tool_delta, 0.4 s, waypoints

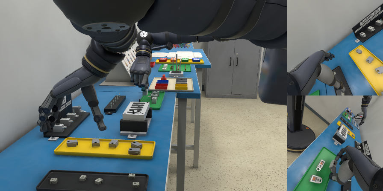R 2 276 1113, -1 100 1, -16 1 -99, 12, tips 18 27 107, 17 65 108, 6 43 67, -10 40 59, -21 40 54. L -151 222 598, 0 100 0, 99 0 -14, 96, tips 15 12 123, 21 -106 124, 4 -106 125, -13 -107 122, -28 -104 102. Base. Camera 331, 0 26 97, 100 1 0

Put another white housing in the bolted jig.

R502576457502494557488t500507496i501490496m500501497r500501498l500500498 L500501500 B500500500
